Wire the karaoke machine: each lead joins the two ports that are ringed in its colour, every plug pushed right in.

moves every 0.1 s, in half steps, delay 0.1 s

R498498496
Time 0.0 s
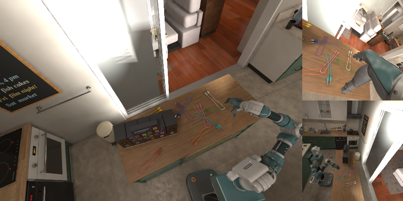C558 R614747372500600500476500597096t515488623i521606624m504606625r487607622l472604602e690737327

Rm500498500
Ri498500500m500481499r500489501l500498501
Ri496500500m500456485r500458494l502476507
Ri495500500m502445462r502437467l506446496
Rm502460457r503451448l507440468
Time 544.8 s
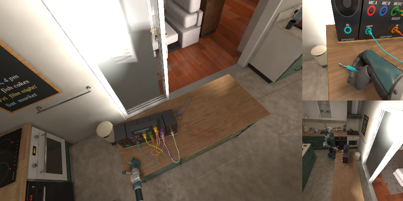C558 R406847296446583514524499597003t518532606i518557608m507543574r490541565l479539559e450775193

Rm500500497r500500497
Rm500500497r500500497l501501498
Rm500500497l500500498
Rm500500497r500500497l500500498
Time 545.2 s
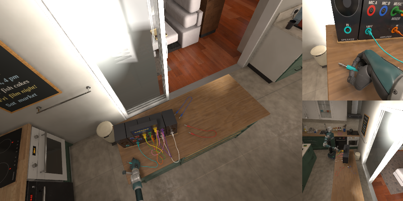C558 R406847296446583514524499597001t518534606i519557608m507544569r490541561l479540555e450775194

Rt500509496m500500497l500500498
Rm500500497r500500497l500501498
hold
Rm500500497r499501498l500501498
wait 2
R496496497t501511495i502489494m500501499r500502499l500501499
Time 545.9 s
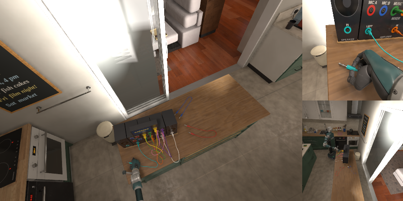C558 R406847296446583514524499597001t518534606i519557608m507544563r490541557l479541551e450775194

R496492496t501514493i503486492
R495482498500502500500
R495472498498504501500t501510495i501489494m500501500
R495468503496512502500t501506497i502493496r500501499
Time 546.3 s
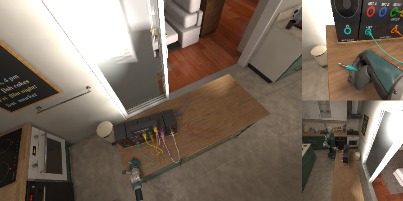C558 R406845296446583514525500597001t518534606i518557608m507545562r490543556l478542551e451775193

R494470505494520501500
R494476510492530502500
R493480513490536503500
R494482514490538503500
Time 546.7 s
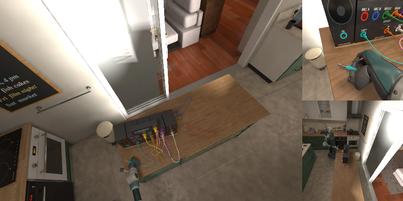C558 R405840298448583518540505592002t518534606i520557608m507545563r490544555l478542550e451773193

R494480514490538503500
R494480514489538501500
R494482514489538501500
R492484515489538501500
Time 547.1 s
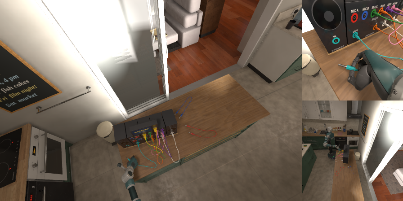C558 R405836301452584525562512577002t518534606i520557608m507545563r490544555l478542550e449774196

R494488514488538504500
R495490516488538504500
R495492516489538501500e475492544
R494492514489538501500
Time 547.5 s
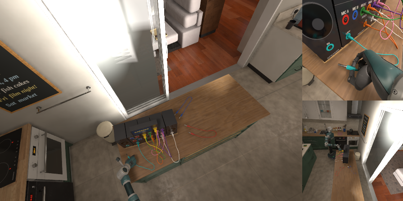C558 R405834305458586530580519556002t518534606i520557608m507545563r490544555l478542550e446774203

R495492516489538501500
R493492517489536501500
R492492520489532501500
R489494528494524501500
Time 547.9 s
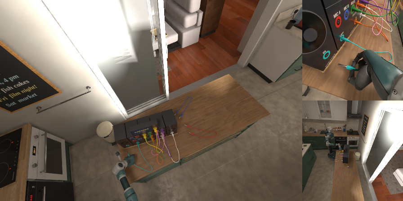C558 R404833309466588534592523532002t518534606i520557608m507545563r490544555l478542550e440772212

R488498535496516502500
R491498531
R493498521
R496498509
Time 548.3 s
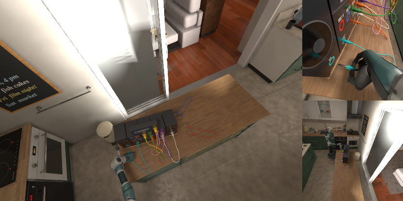C558 R402833316468588534594525522002t518534606i520557608m507545563r490544555l478542550e433772220

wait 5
R499500498
hold
Rt502506497i500492496
R499498498
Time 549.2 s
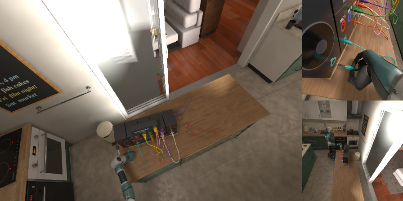C558 R402833316468588535594525522002t518534606i520557608m507545563r490544555l478542550e432772221

hold
hold
hold
R496496502
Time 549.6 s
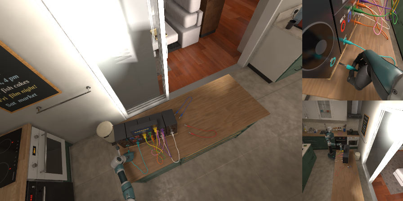C558 R403833316468588535594525522002t519534606i518557608m507545563r490544555l478542550e433772221

R496496504502498499500
R494496505502496499500
R494496505502496499500
R494496505502496499500
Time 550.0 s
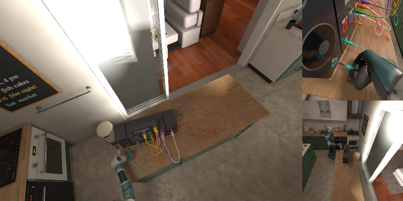C558 R402833317468588535594525524002t519534606i518557608m507545563r490544555l478542550e432772221

R495496507
R495498507
R495498507
R495498507
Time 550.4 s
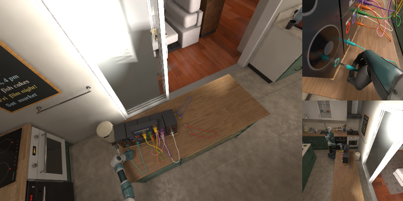C558 R401832319468588535594524526002t519534606i518557608m507545563r490544555l478542550e431772222

R495498507
R495498507
R495498507
R496498506
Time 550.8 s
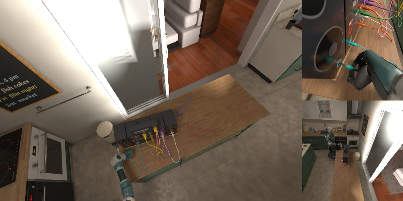C558 R401832321468588535594524526002t519534606i518557608m507545563r490544555l478542550e430772223

R496498506
R497498508
R496498509
R495498507
